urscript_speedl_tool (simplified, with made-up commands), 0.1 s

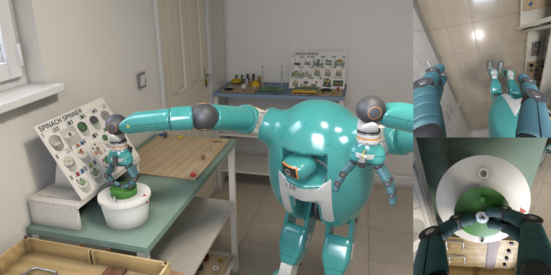R -330 648 1360, -2 100 0, 97 2 -23, 15, tips 0 -18 130, 12 13 130, -12 15 130. L 399 541 1031, 0 100 0, -84 0 54, 126, tips 0 75 145, 12 -74 147, -12 -74 147. Base. Camera 775, -2 33 94, 100 5 0

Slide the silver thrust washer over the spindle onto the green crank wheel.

right: speedl(in_tool([0.000, 0.000, 0.000, 0.00, 0.00, 0.00]), a=5)
right: rq_move(207)
right: set_thumb([0.000, 0.000, 0.000])
right: set_index([0.000, 0.010, 0.000])
right: set_middle([0.000, 0.010, 0.000])
left: speedl(in_tool([0.000, 0.000, 0.000, 0.00, 0.00, 0.00]), a=5)
left: rq_move(0)
left: set_thumb([0.000, 0.000, 0.000])
left: set_index([0.000, 0.000, 0.000])
left: set_middle([0.000, 0.000, 0.000])
set_base([0.000, 0.000, 0.00])
